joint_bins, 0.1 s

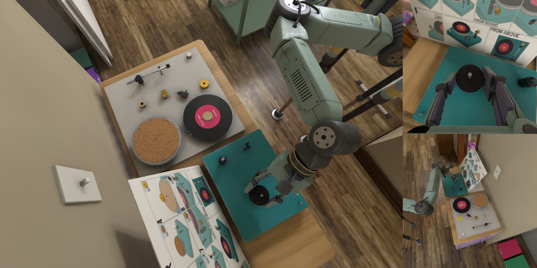R joints 51 99 -78 109 -108 77 56, 833 48 99, 60 5 -80, 9 -100 1, 53. Torso joints 618. Base. Camera 944 -44 683, -16 -24 -96, -76 65 -4

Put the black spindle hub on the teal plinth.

128 127 127 130 127 128 130 94 128 128 128 128
